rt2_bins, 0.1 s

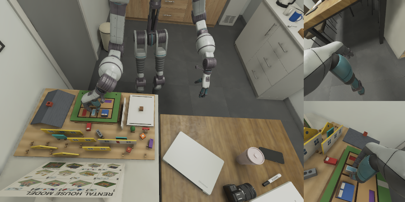R 479 -479 802, 20 -3 -98, -28 -96 -3, 9, tips 21 36 153, 24 76 155, 9 56 78. L 304 390 620, -14 -9 -99, -99 -3 15, 119, tips 22 14 152, 30 -130 154, 6 -130 154. Base. Camera 964 -267 1661, -49 17 -85, 20 98 8

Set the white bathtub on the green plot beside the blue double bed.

0 128 128 128 128 128 128 220 128 127 128 128 131 128 128 127 132 128 128 128 128 128 128 0 128 128 128 128 128 128 128 128 128 128 128 128
